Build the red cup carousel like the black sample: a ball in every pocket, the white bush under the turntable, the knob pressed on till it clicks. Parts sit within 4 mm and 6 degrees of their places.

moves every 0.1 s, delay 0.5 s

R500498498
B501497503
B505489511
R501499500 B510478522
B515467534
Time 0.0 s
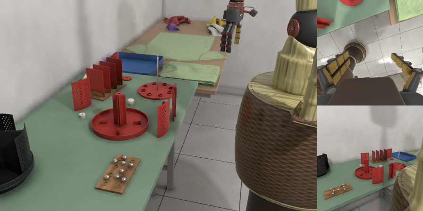C527 R582604607500600500551500586132e599459536

B520457544
B525449552
B528442559
B531438563
B532436566
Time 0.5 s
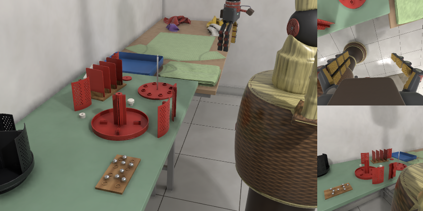C527 R576604612500600500546500589132e596459544

B532436566
B530439564
B528443559
B525449552
B521457543
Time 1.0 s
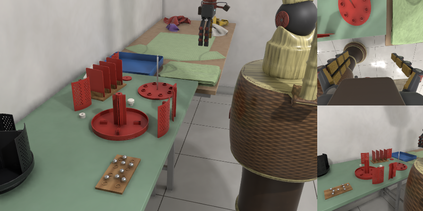C527 R551604634500600500528500596132e585459570

R502498497 B516467533
B510478522
B504489511
hold
hold
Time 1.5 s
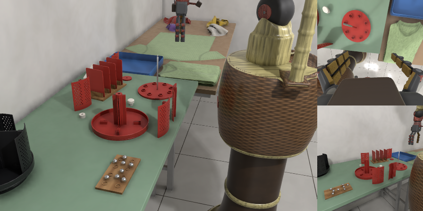C527 R524604649501600500508500600132e570459592

hold
hold
hold
hold
hold
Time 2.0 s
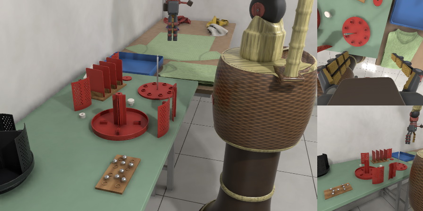C527 R518604650500600500504500600132e566459596

hold
hold
hold
R499497494500500500460
R498496486500500500460
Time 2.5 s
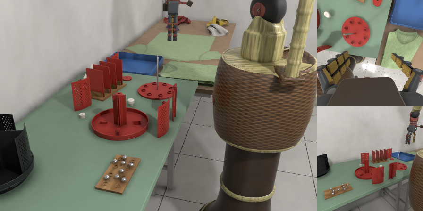C527 R518604651500600500504500600132e566459597

R495498472500501500460
R493502461
R490506451
R489509445500501501460
R489511443499501501460
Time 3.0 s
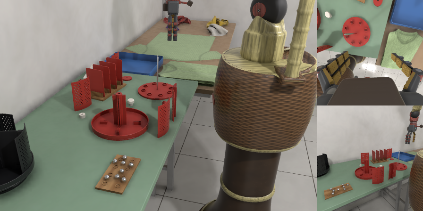C527 R517604647501600500505500600132e566458595

R489512443499501500460
R488512444499501500460
R488513443499501501460
R489513442499501501460
R489513443499501501460
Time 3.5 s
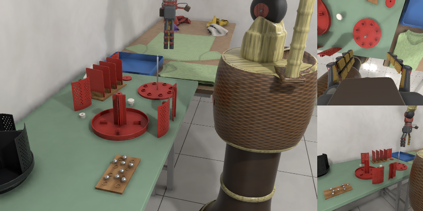C527 R512608625500600501507499600100e564457585

R489513443499501501464
R488513443499501501500
R488513443
R489513443498501500500
R488513444
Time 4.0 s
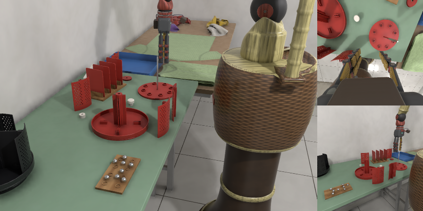C527 R506616594501600501509499600050e558458574

R488513444498502501500
R488513444
R488513444
R488513444499501500500
R488513444
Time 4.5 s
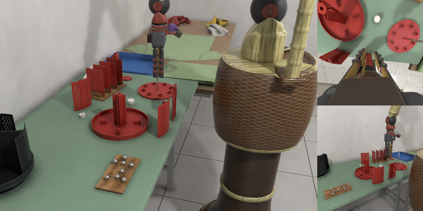C527 R500623566501600501510499599027e550461562

R488513444498502501500
R488513445
R488512445
R488512444499501500500
R488513444
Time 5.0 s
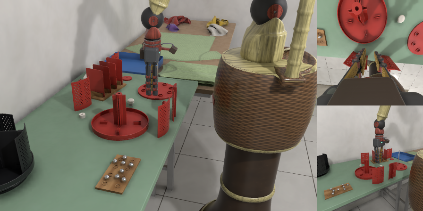C527 R494629540501600502512498599027e541467547

R487513444499501500500
R488513445498501501500
R488513444498502501500
R488513445
R487513444
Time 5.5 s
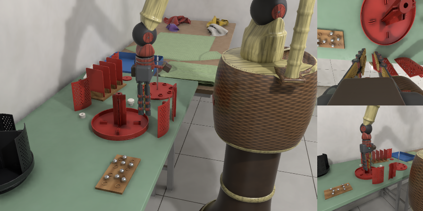C527 R488637510501600502514498599027e535475530

R488513445499501500500
R488513445
R488514446499501501500
R489514449498501501500
R491513457
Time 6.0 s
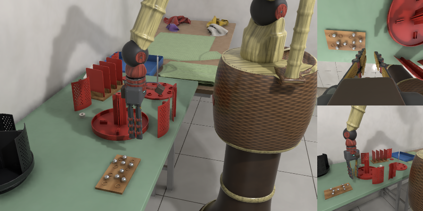C527 R482644484500600501516499599027e531486513

R492511466499501501500
R495509478
R497507488
R500503496
hold
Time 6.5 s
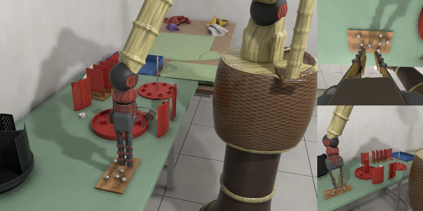C527 R476651458500600501518499598027e528499499

R500497501499500500500
hold
hold
hold
hold
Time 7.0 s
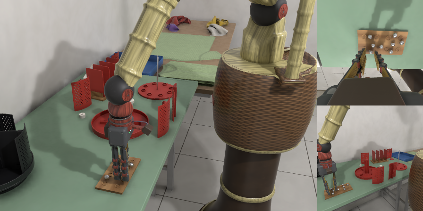C527 R475655451500600501519499598027e527505495

hold
R502496502
hold
hold
R502498501
hold
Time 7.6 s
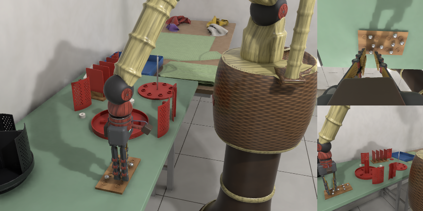C527 R475655451500600500519500598027e527505495

hold
R501504502
R501510503500501500482
R501515503
R500513502
R501508502
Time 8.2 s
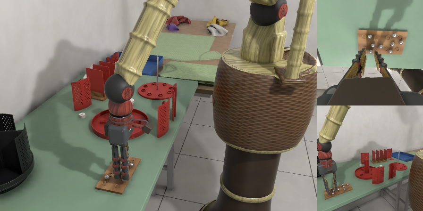C527 R475655452500600500519500598027e527504495

hold
hold
R502498501
hold
R501499500500500500494
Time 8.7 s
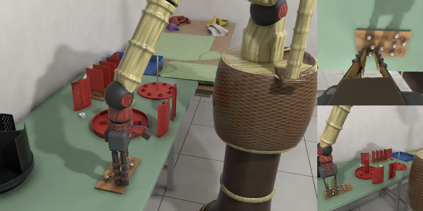C527 R475661452501600501520499598022e525509494

hold
R501498501
hold
hold
R501492501
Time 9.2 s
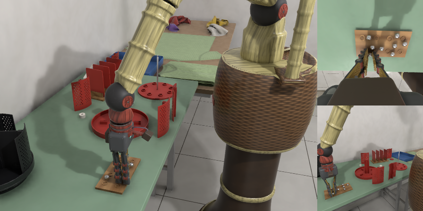C527 R475661452500600500520500598014e525509494

R502485503
R503478513
R507477528
R509479543
R511484553500501500500
R513490557
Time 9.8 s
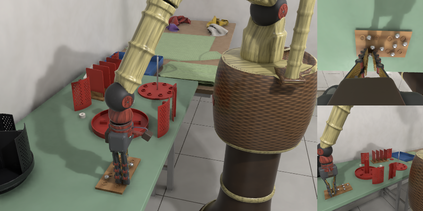C527 R475660452500600500520500598014e526507495

R513494558501501499500
R513496557501501499500
R512496557
R513496558501501500500
R513496559
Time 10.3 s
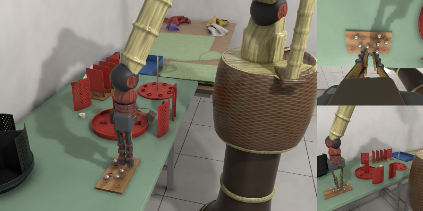C527 R478651470500600499520501598014e528494507

R513497559501501500500
R512497558
R513497558501501500500
R512497558
R513497558501501500500
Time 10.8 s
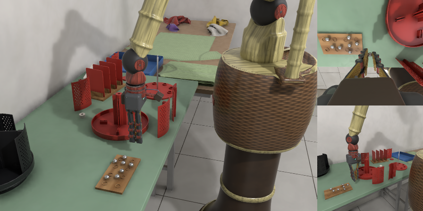C527 R484649498500600499522500598014e528486522

R513497558
R512496558501501500500
R513497559501501500500
R512497559
R513497559501501500500
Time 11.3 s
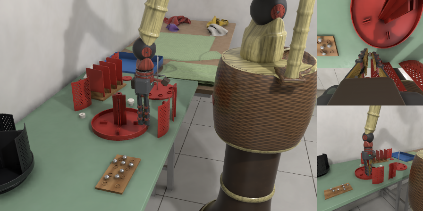C527 R490649527500600499523501597014e528482540

R512497558
R512497558
R512497558501501500500
R513497559
R513497559
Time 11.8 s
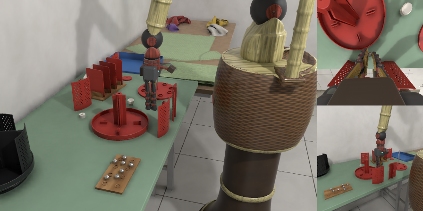C527 R496648556500600499525501597014e530479559

R514497559502501499500
R514497558
R515497557
R516497557501501500500
R518497556
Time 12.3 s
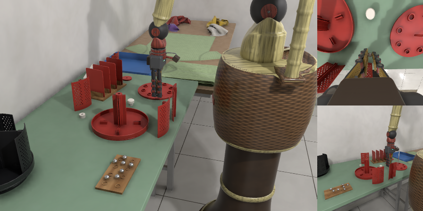C527 R502647585500600499526501597014e535479578

R522501553501501500500
R524506547
R520516533501501499500
R512522519
R506522507
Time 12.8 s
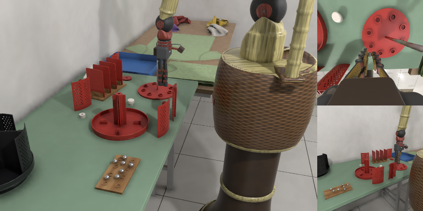C527 R509646613500600499528501596014e542479596

R502515502
R501506500
hold
hold
hold
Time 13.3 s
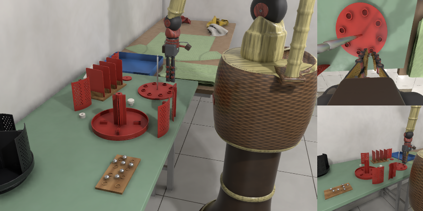C527 R518654631501600499529501596014e544487608

hold
hold
hold
R500498498
R500499497
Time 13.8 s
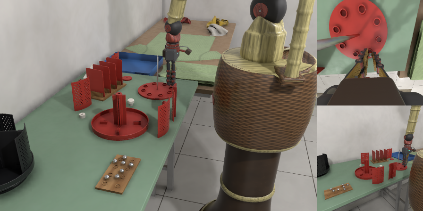C527 R518656631501600500529500596014e544488609

hold
hold
hold
R500501500
R499504501
R499506500
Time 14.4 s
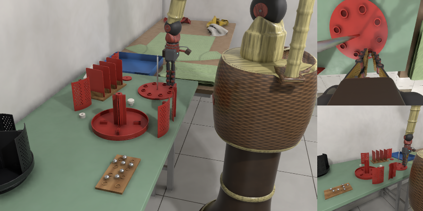C527 R517656631501600500529500596014e543488609

R500506500501501501514
hold
R502500498500500500500
hold
hold
R501499499
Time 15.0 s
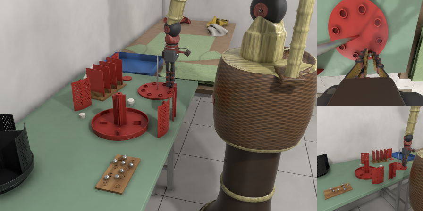C527 R517659631501600500529500596014e542491610

hold
hold
hold
hold
hold
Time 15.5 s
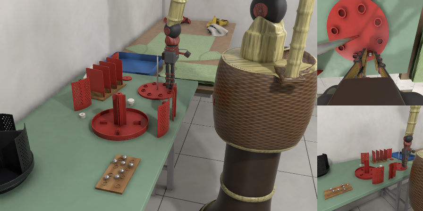C527 R517659631500600500529500596028e542491610

R501492499
R501486496
R501482483
R501485466
R498490451500501500500
R494495443
R489497441
R486498441
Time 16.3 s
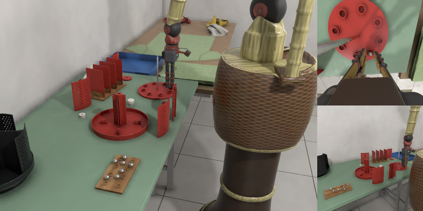C527 R517656630500600500529500596028e543487607

R483498442
R483499442499501500500
R482498442
R481498442499501501500
R480498442
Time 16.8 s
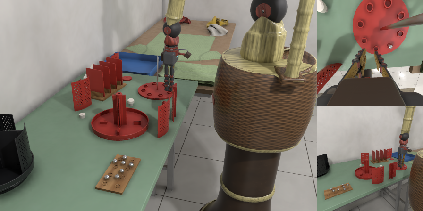C527 R514653605501600501530499595028e537483590

R479498443
R479498443499501500500
R479498443
R480499443
R480498444
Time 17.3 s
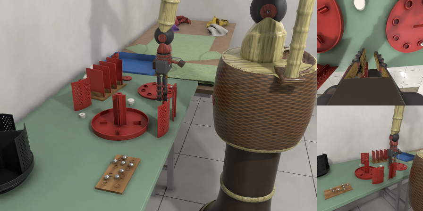C527 R505653577501600501531499595028e530483569

R479498444498501501500
R479498444
R480498444
R480498444
R479498444499501500500
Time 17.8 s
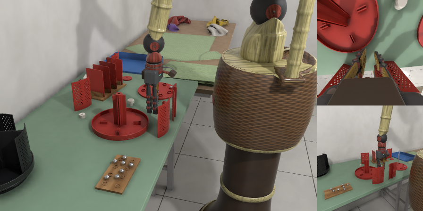C527 R494653545501600502532498595028e527484548

R479498444
R478498444
R479498444
R480498444498501501500
R480497444
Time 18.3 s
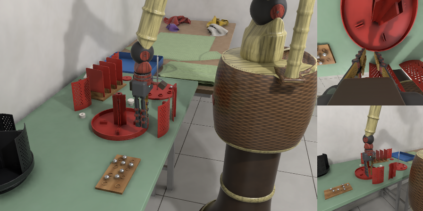C527 R484653517501600501533498594028e525488531

R480497445
R479498445499501500500
R480500446
R481500448
R485501455
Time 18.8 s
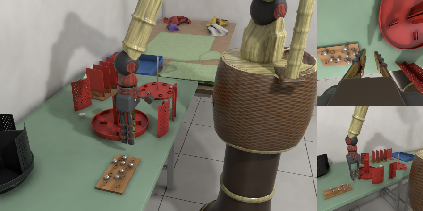C527 R475653491501600501535499594028e524495515

R488502464499501501500
R492503477
R495503487
R498501495
R501500499
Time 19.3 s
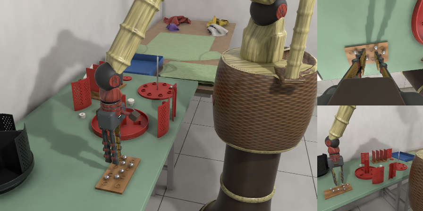C527 R464653464501600501536499593028e521505502

hold
hold
hold
hold
R501498502
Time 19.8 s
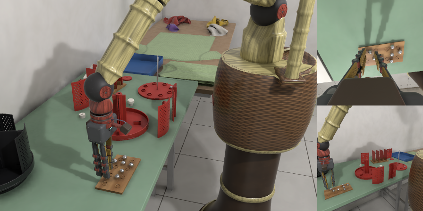C527 R461655455501600501536499593028e521510498

R501497503
hold
hold
hold
R502504501
R501510501500500500481
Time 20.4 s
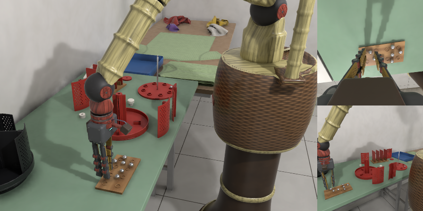C527 R461655455500600500536500593028e521510498

R501514502
R501512501
R502507501
hold
R501498501
hold
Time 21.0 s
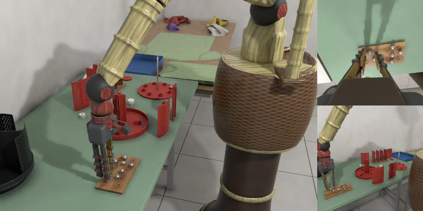C527 R461659455500600500536499593028e520513498

hold
R500498501500500500494
hold
hold
hold
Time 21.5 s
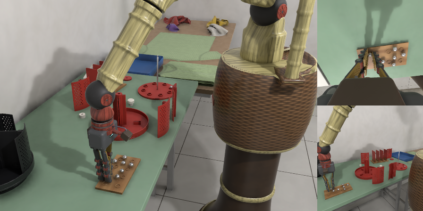C527 R461661455500600500536499593014e519514498

R502491501
R502485503
R504479515
R508478530500501500500
R511477545
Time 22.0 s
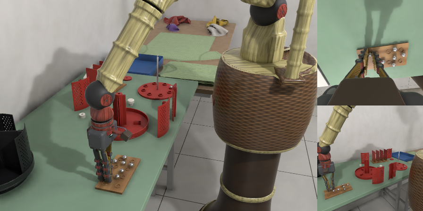C527 R461661455501600501536499593013e519514498

R513478553500502500500
R514481556500502499500
R514482556501502499500
R513483556501502499500
R514484556501502500500
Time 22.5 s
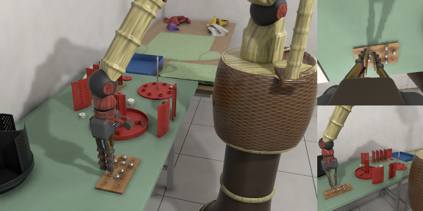C527 R463653465500600500537500593013e522504504

R514484557501502500500
R514483557501502500500
R513483557501502499500
R514484557501502499500
R514484557
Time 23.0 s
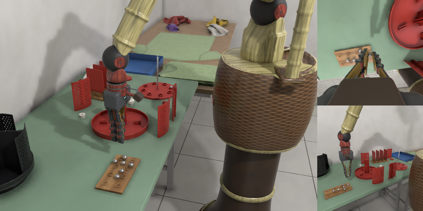C527 R469644493500600499540501591013e525489520

R514484557501502500500
R514483557
R514484557501502499500
R513483557501502499500
R513484557501502500500
